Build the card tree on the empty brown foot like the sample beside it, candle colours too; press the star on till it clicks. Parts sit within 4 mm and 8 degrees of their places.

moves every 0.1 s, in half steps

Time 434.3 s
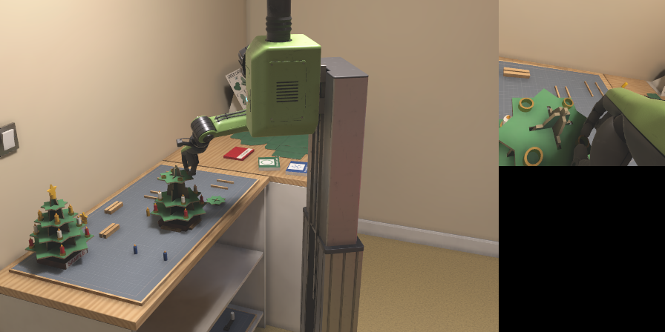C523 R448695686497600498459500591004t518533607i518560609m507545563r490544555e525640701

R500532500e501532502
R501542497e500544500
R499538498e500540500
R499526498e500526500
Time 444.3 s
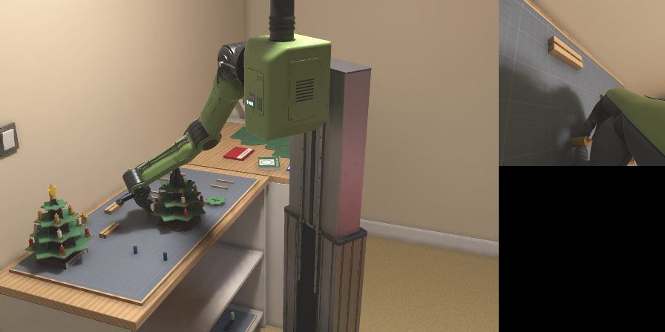C523 R409736695538591518456500590004t517532606i518558608m507544574r490540566e464650668

Rt500503500i500495500
Rt500500499i500499500
Rt501502498i501498498m500500499r500500499
Rt501503498i501497497m500500497r500500497
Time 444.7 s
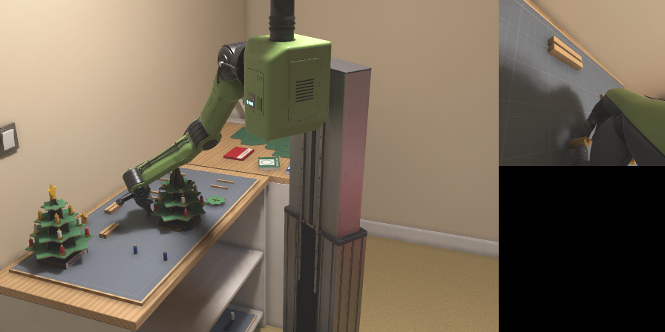C523 R409736695538591518456500590002t518533606i519557608m507544574r490540565e464650668

hold
Rt500503499i500496498m500500497r500500497
Rm500500497r500500497
Rm500500497
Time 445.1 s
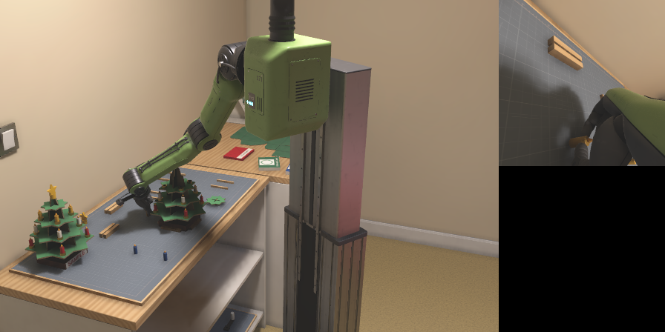C523 R409736695538591518456500590001t518534606i519557607m507544570r490540562e464650668

R500498500m500500497r500500497
R500488500502500500500
R500476496504498500500m500500497r500501498
R496460480504494500500
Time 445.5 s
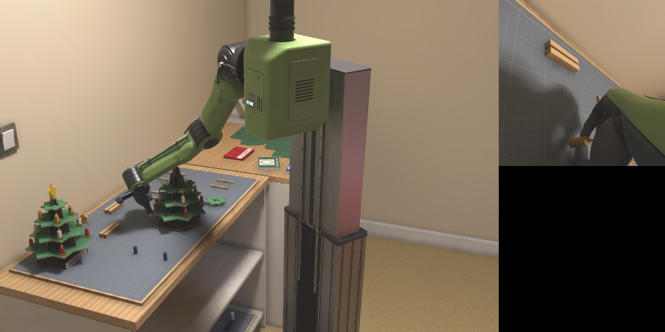C523 R409733695538590521455499589001t518534606i519557608m507544566r490540559e465650669

R492446460504490500500
R490432440502484500500m500501499r500501499
R494428426500480500500
R504426420498480500500
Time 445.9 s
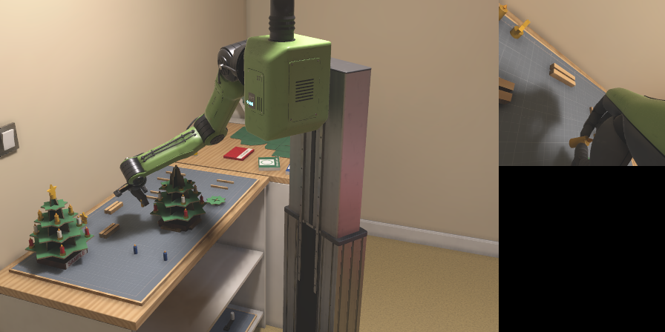C523 R407719682534590525445498583002t518534606i519557608m507545565r490542558e469648674

R514426422498480500500
R524430428498480500500
R534438434496482500500
R542454446496486500500
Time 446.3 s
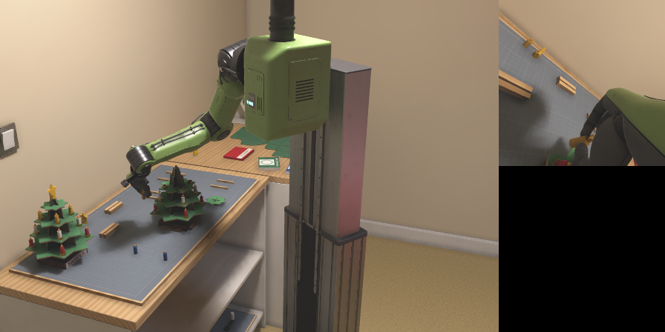C523 R413705668530591528434499575002t518534606i519557608m507545565r490542558e474646679

R544470458494490502500
R534484474
R522494484496498502500
R510500492
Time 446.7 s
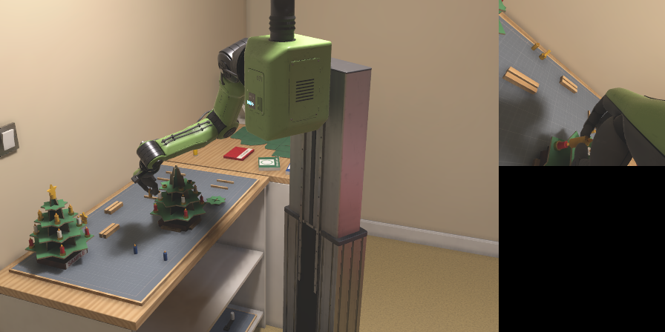C523 R419701664527593526431500572002t518534606i519557608m507545565r490542558e478645681

R504502496
hold
hold
R500498500
R500488500e500490500
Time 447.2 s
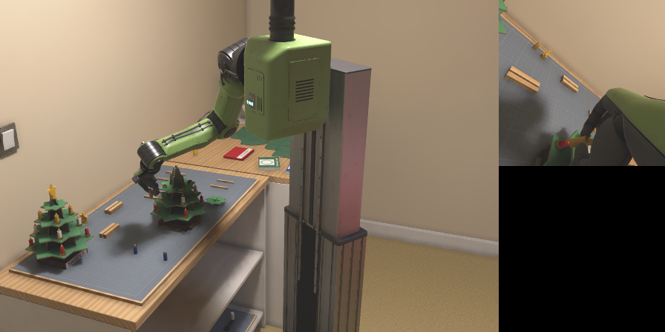C523 R419701663527593526431500572002t518534606i519557608m507545565r490542558e479645682

R500472500e500474500
R500458500e500460500
R500456500e500454500
R500462500e500460500
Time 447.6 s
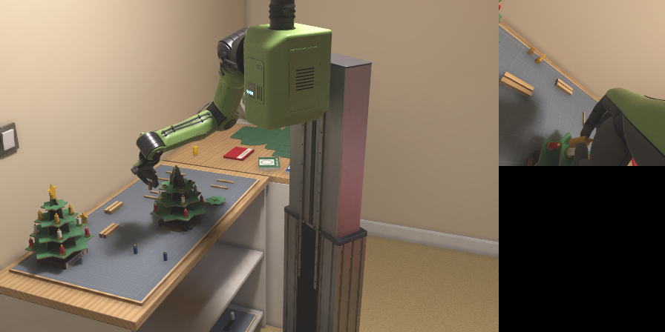C523 R419693663527593526431500572002t518534606i519557608m507545565r490542558e478638682

R500478500e500476500
R500494500
hold
hold
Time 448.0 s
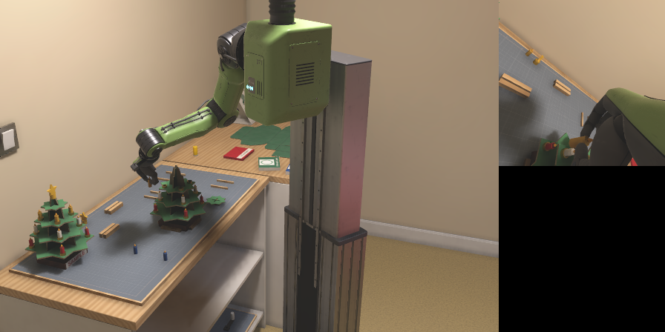C523 R419692663528593526431500572002t518534606i519557608m507545565r490542558e479635681

hold
B500500498
B500500486
B500500468
R502500502 B500500453
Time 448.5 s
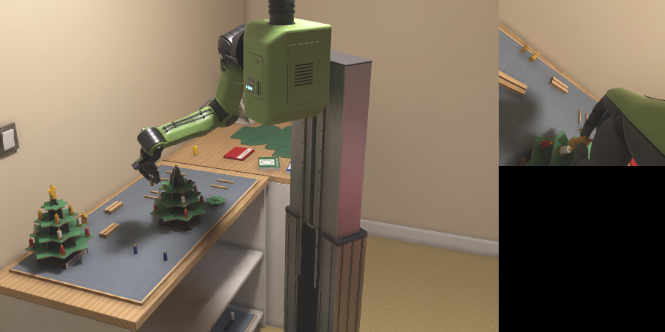C523 R421692667529592525434500575002t518534606i519557608m507545565r490542558e482635683

B500500452
B500500463
B500500482
R497498496
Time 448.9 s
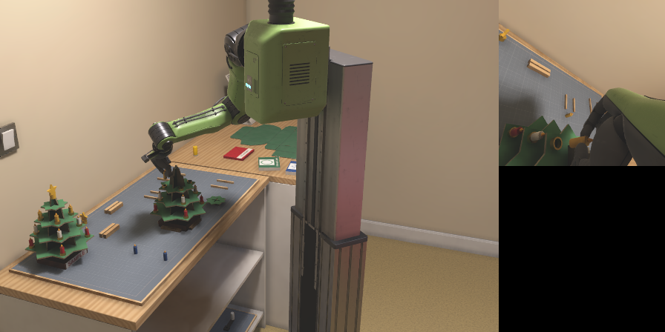C523 R430692679531593522442500582002t518534606i519557608m507545565r490542558e491635688

hold
hold
hold
hold
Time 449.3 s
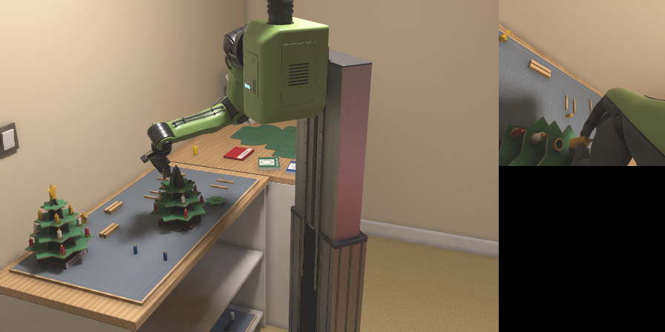C523 R429691679531593522442500581002t518534606i519557608m507545565r490542558e491635688

R500500500
hold
hold
hold
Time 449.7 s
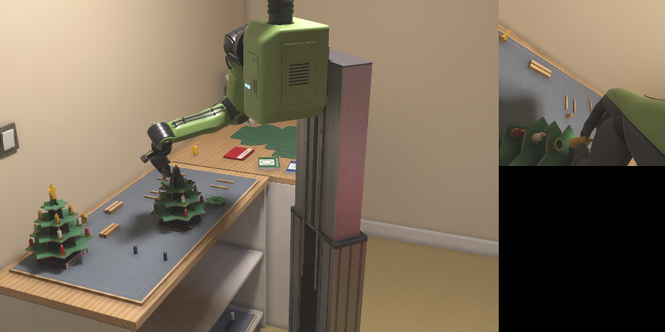C523 R429692679531593522442500581002t518534606i519557608m507545565r490542558e491635688

hold
R500500500
R498500498
R498500498500498498500
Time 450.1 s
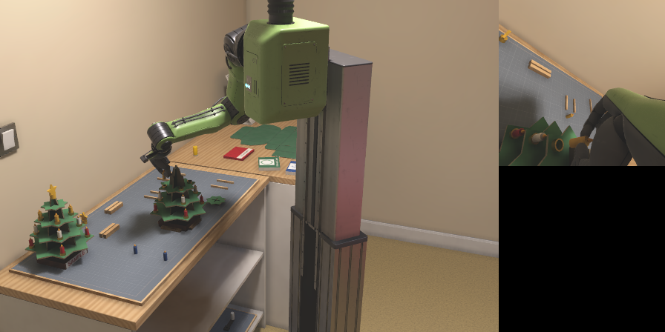C523 R429692679531593522442500581002t518534606i519557608m507545565r490542558e490636688

hold
R500500500500500500500
hold
hold
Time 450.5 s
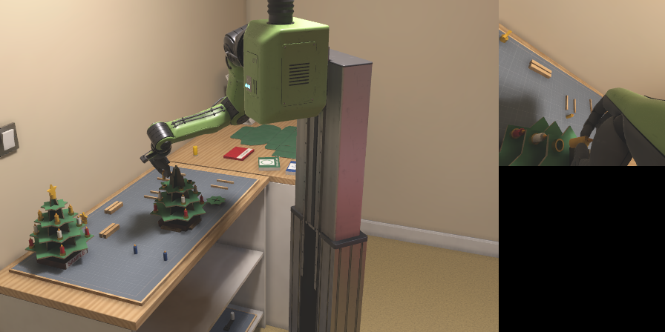C523 R429692679531592522442500581002t518534606i519557608m507545565r490542558e490636688

R500514500499502496500
R500526500497504494500
R500528500497504494500
R500520500498504498500
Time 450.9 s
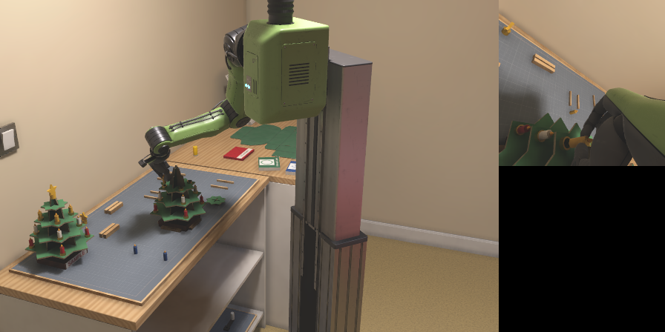C523 R429696679535592520444504583002t518534606i519557608m507545565r490542558e490638686

R500518500498504498500
R500520500498506500500
R500514500
hold
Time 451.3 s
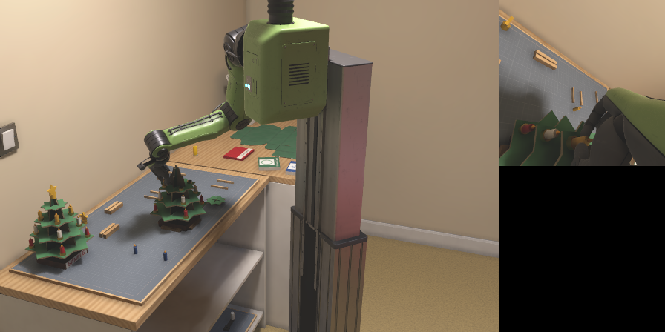C523 R429699679535592517446505584002t518534606i519557608m507545565r490542558e490639684

R500500500500500500500
hold
Rt500502499r500501500
Rt500501500i500499500r500501500
Rt500499500i500501500r500499500
Rt500498500i500502500r500499500
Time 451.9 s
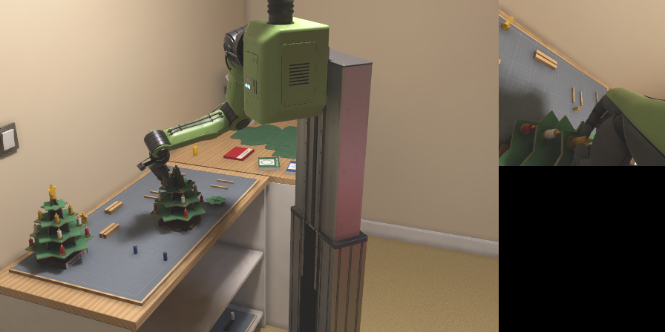C523 R429699679535592518446505584003t518533606i518558608m507545565r490542558e490639684

Rt500496500i500503499
Rt500495500i499504500
Rt500494501i499507500m500499504r500499504
Rt500497500m500499507r500499506
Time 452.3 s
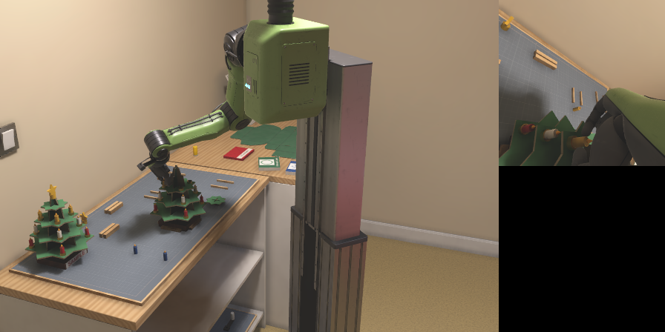C523 R429699679535592518446505584011t518527607i518564608m507544567r490541560e490639684

Rm500499507
Rt500501500m499500505r500500504
R500498498m499500503r500500503
R500488498502500500500
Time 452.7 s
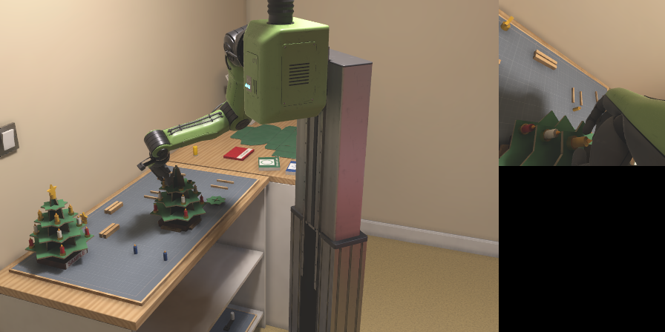C523 R429699679535592518446505584012t518528607i517566608m506544573r490540565e490639684

R496480499502498500500i500501500m500500501
R475474495500492502500t500499500
R448476491499482504500
R422478489495474505500
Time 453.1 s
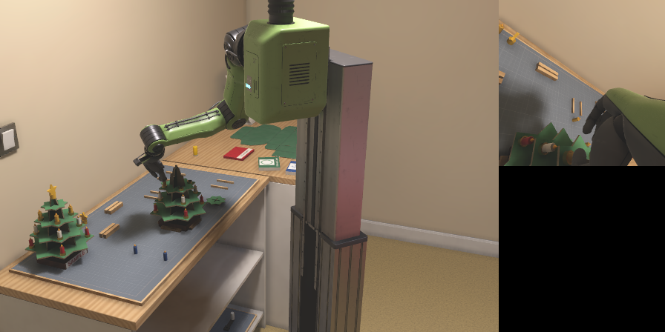C523 R422694678532593520439504579013t518527607i517567608m506544574r490540566e487638684

R405484487495468505500
R397484486495464507500
R395480487495464509500
R397478488497466510500
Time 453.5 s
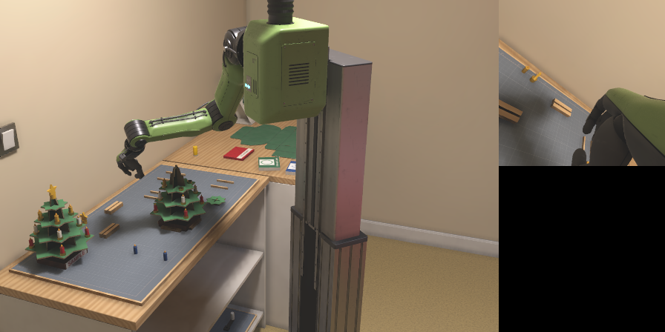C523 R400691675523594524422503562013t518527607i517567608m506544574r490540566e478638681

R398478490497468510500
R398480496499470510500
R397482499501472510500
R395486501501472508500
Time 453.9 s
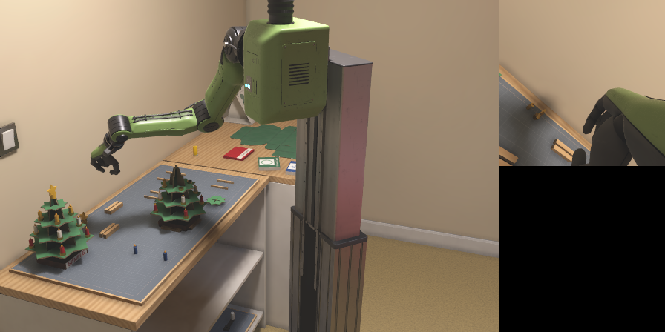C523 R378687674511596527410498544013t518527607i517567608m506544574r490540566e467638676

R395490503501474508500
R400492504501476508500
R406496503501480508500
R421498501501482506500
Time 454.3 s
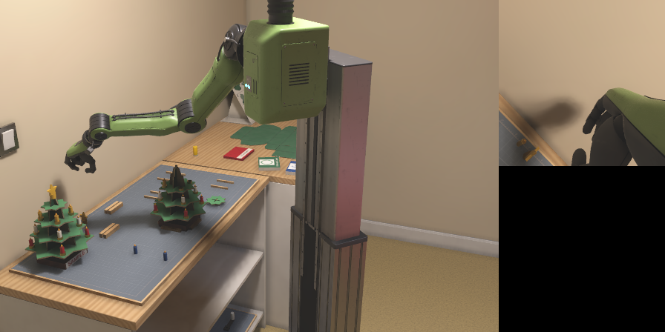C523 R358686675503596529405494529013t518527607i517567608m506544574r490540566e454635668

R439500499501486506500
R459500498501490504500
R475500497499494504500
R488498500
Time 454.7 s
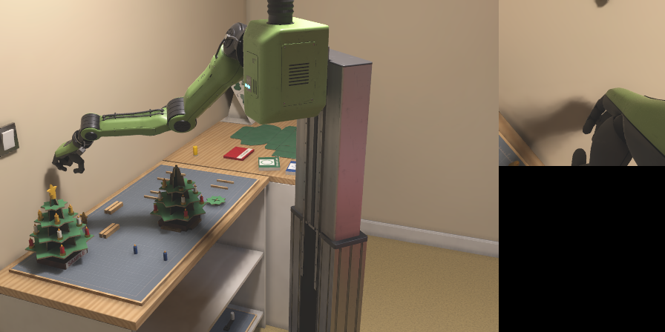C523 R349686675498596529403491523013t518527607i517567608m506544574r490540566e447633662

R498500500
R500500500500500500500
hold
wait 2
R500506500e500506500
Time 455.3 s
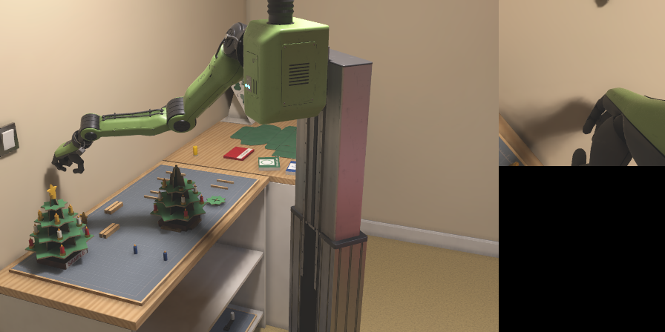C523 R349686675498596529403491523013t518527607i517567608m506544574r490540566e447633662

R502516500e500518500
R500530500e500532500
R500542500e500542500
R500554500e500546498
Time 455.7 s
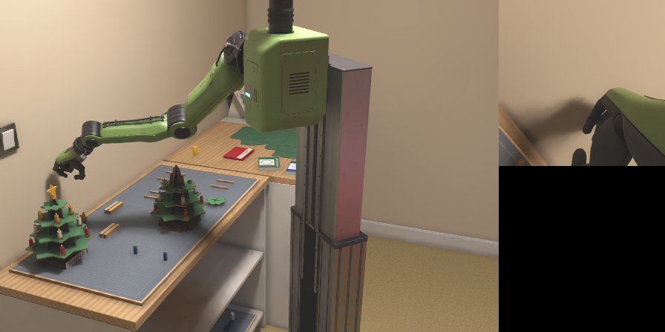C523 R349693675498596529403491523013t518527607i517567608m506544574r490540566e447638662

R500556498e499546496
R500550498e500546498
R500546500e500546500
R500546500e500546500
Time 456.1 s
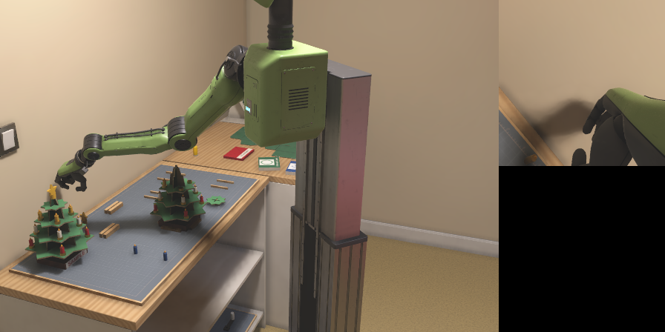C523 R349704675498596529403492523013t518527607i517567608m506544574r490540566e447648662

R500548500e500546500
R500546498e500546500
R500546498e500546500
R500546500e500546500
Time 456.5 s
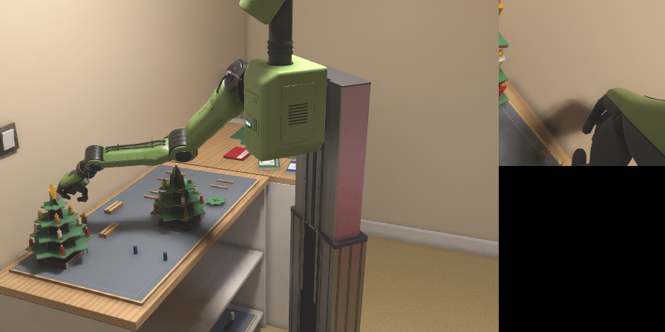C523 R349714675498596529403492523013t518527607i517567608m506544574r490540566e447658662

R500548500e500546500
R500548500e500546500
R500546498e500546500
R500538498e500546502
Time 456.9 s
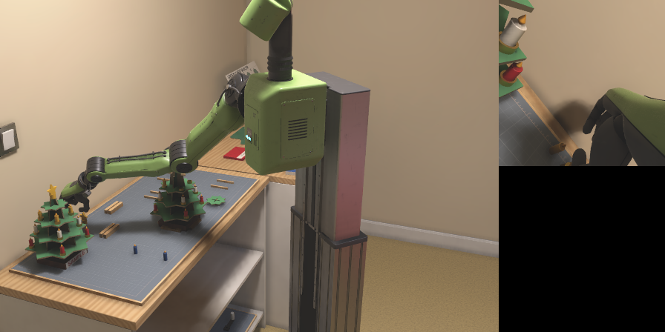C523 R349723675498596529403492523013t518527607i517567608m506544574r490540566e447668662

R500526500e501536504
Re500518502
hold
hold
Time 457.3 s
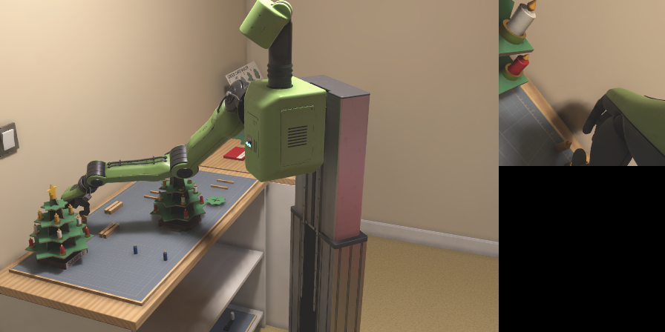C523 R349725675498596529403491523013t518527607i517567608m506544574r490540566e447673662

hold
hold
R498506500500502498500
R494508503499502494500
R491512505497504492500
